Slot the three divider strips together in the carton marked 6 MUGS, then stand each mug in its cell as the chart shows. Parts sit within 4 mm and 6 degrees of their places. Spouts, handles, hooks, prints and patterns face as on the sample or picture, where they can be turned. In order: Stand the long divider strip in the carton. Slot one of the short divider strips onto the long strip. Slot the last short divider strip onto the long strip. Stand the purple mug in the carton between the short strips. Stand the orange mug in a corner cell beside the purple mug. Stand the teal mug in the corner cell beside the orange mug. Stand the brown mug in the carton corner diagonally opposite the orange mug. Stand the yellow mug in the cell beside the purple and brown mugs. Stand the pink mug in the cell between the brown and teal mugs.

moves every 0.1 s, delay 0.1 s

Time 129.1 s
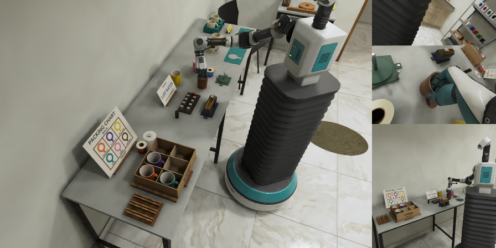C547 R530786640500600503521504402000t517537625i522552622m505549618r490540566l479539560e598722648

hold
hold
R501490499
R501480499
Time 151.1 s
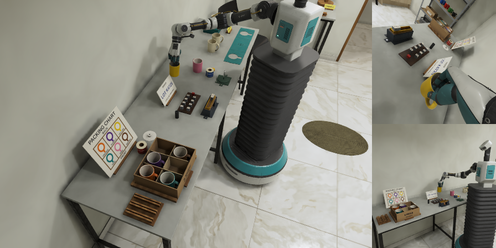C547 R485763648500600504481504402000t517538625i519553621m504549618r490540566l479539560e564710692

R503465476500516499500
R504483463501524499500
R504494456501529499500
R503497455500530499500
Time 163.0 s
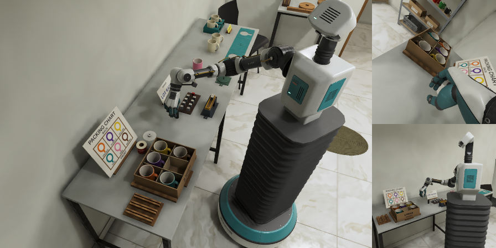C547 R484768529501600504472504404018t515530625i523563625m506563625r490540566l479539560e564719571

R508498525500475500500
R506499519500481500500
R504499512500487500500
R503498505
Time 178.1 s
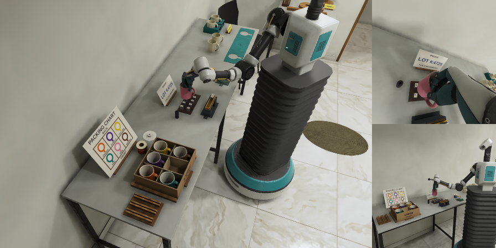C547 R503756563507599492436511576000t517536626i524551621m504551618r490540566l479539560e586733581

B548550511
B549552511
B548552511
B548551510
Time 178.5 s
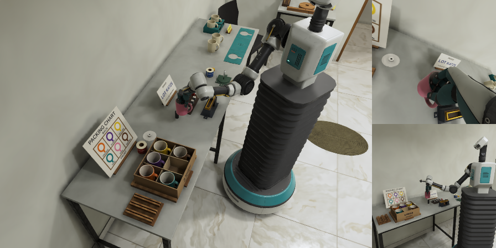C547 R497756528508599492434511574000t517536626i524551621m504551618r490540566l479539560e580733548

B547549510
B546548510
B543545510
B541543509
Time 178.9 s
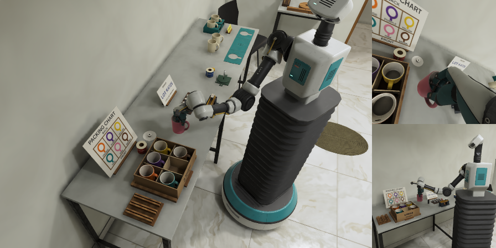C547 R493756493508599493432511572000t517536626i524551621m504551618r490540566l479539560e575733516

B538541509
B535537508
B533534507
B529530506
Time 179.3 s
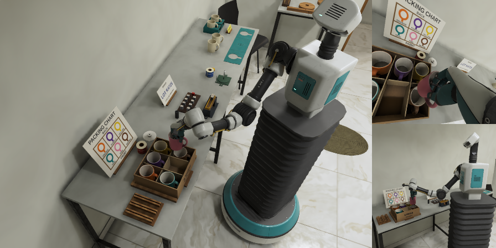C547 R490756466508599493430511571000t517536626i524551621m504551618r490540566l479539560e571733490

B524525505
B520521504
B516517504
B512512503
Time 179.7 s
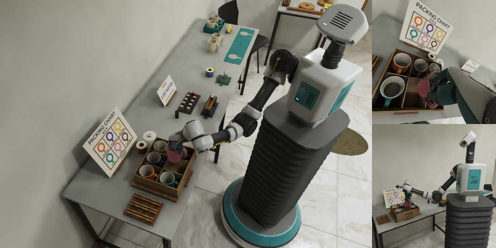C547 R489756448508599493429511569000t517536626i524551621m504551618r490540566l479539560e570733473

B507507501
hold
hold
R501498501
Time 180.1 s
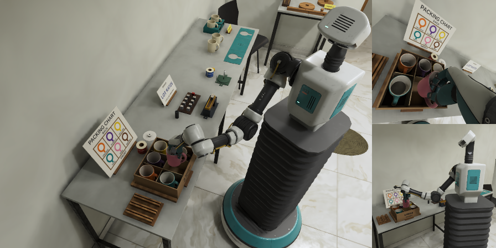C547 R489756444508599493429511569000t517536626i524551621m504551618r490540566l479539560e569733467

R500501497502502501500
R500505492504503502500
R500509491505504503500
R500511495504504503500
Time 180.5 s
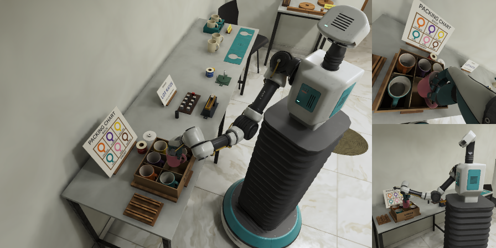C547 R488758443506600496431507572000t517536626i524551621m504551618r490540566l479539560e569732466

R501512499
R501512501
R501515501
R501519500
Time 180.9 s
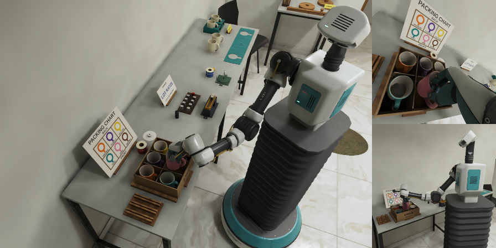C547 R488764443504600499433504574000t517536626i524551621m504551618r490540566l479539560e570732465

R502523499501500500500
R502526499
R502527499
R502525500
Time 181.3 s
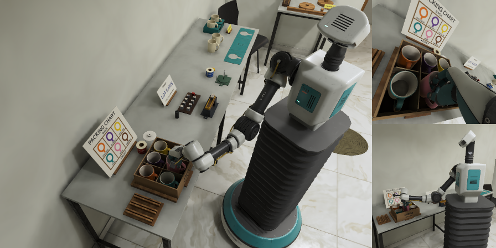C547 R488776443505600499433504574000t517536626i524551621m504551618r490540566l479539560e571733466

R502518500
R502512500
R501505500
hold
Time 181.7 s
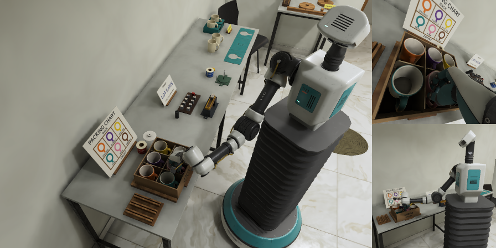C547 R488784443505600499433504574000t517536626i524551621m504551618r490540566l479539560e572734467

R501497500
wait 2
R502502500t497504499i498494497m500494496
R502505500499500500500t499500500i500499500m500499500
Rt500498500i501503501m500503501
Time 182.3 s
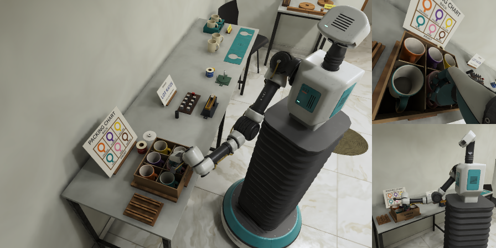C547 R488784443505600499433504574000t517535626i524550621m504551618r490540566l479539560e572734467

Rt501498499i501506501m500506502
R502502501t500493499i502510502m500511504
R502499500t499494498i500513503m501515505
R502492500t499498499i499509503m502510505
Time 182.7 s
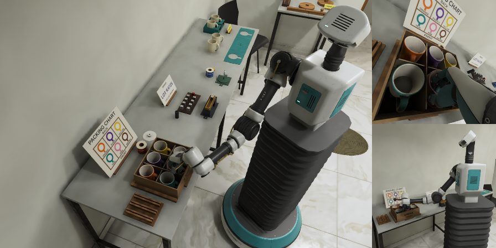C547 R488786443505600498433505574010t517531626i525556622m504556619r490540566l479539560e572734468

R502483500t499501499i499502502m502502503
R501473500t499502500i499499501
R501466499m500498501
R501463499501500500500
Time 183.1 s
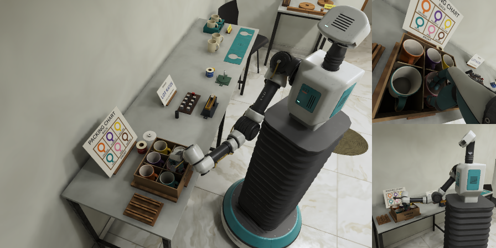C547 R488780443505600498433504574020t515529624i524563625m506564624r490540566l479539560e572734467

R501465499
R501472500
R501481500
hold
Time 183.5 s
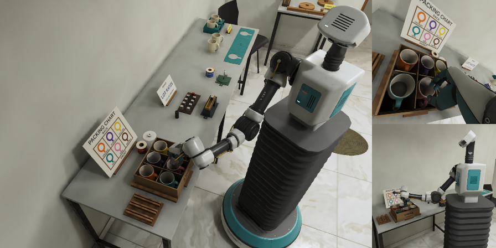C547 R488767443505600499433504574019t515530625i524563625m506564625r490540566l479539560e571733466

R501495500
hold
hold
hold
R505498503500496501500t500488500i500513500m501512500
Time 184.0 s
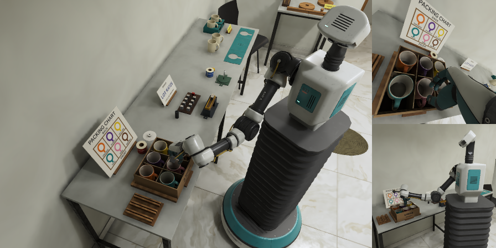C547 R488765443505600499433504574019t515530625i524563625m506564625r490540566l479539560e570732465

R509497506500491501500t500479500i500522500m501522500
R515497511500485500500t500481500
R519496514500480501500i500511500m500511500
R523497517500475501500
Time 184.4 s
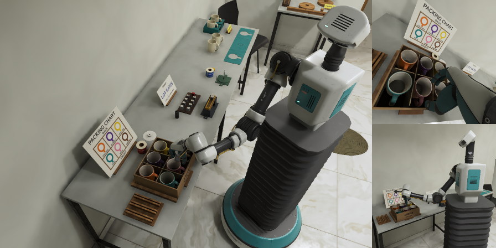C547 R491764445504600500424504565055t515512625i524582625m507582625r490540566l479539560e575737468

R525496519500473501500
R525495520500472501500
R525495520500472501500
R525496519500472501500
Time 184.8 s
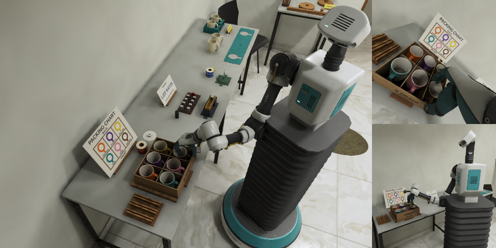C547 R500763453503600501405502532062t515508625i524586625m507586625r490540566l479539560e587746479

R526496520500472501500
R525495520500472501500
R525495520500472500500
R525495520499472500500
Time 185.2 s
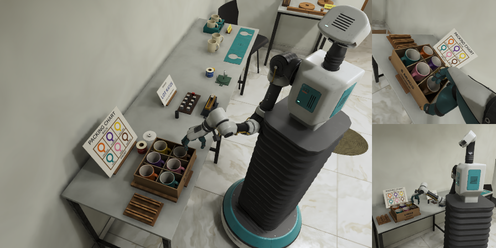C547 R511762461501600501400501492062t515508625i524586625m507586625r490540566l479539560e596752494

R525496519499473500500
R523496517499475500500
R519496514499478500500
R514497510499484500500
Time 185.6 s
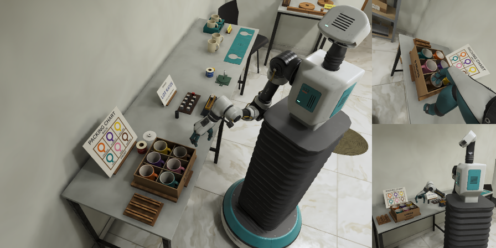C547 R521760470499600501411500454062t515508625i524586625m507586625r490540566l479539560e598752521

R510498506500490500500
R505499501500495499500
hold
R500499498
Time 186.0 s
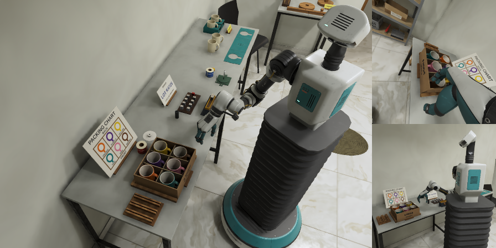C547 R525760473499600500421500439062t515508625i524586625m507586625r490540566l479539560e595746539

hold
hold
hold
hold
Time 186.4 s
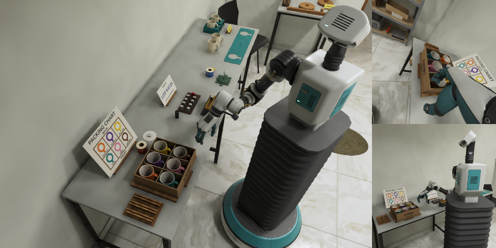C547 R525760473500600500421500439062t515508625i524586625m507586625r490540566l479539560e594746540

R499500497
hold
hold
hold
hold
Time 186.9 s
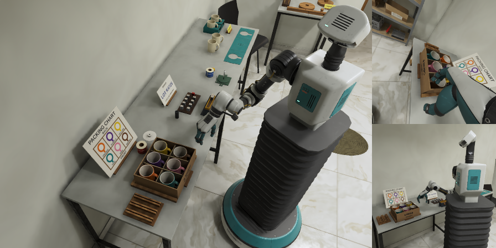C547 R525760473500600500420500439062t515508625i524586625m507586625r490540566l479539560e594746539

hold
hold
hold
hold
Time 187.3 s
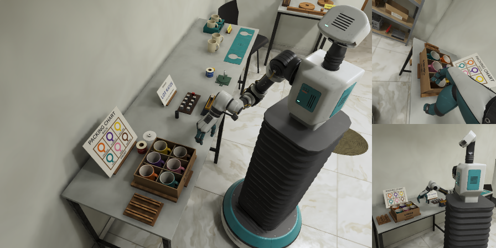C547 R525760473500600500420500439062t515508625i524586625m507586625r490540566l479539560e594746539

hold
hold
hold
hold
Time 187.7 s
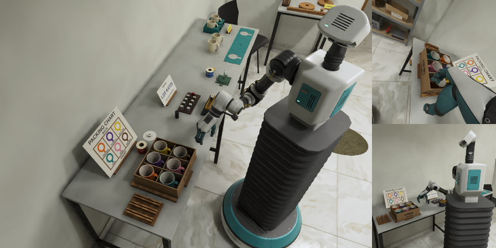C547 R525760473500600500420500439062t515508625i524586625m507586625r490540566l479539560e594746539

done
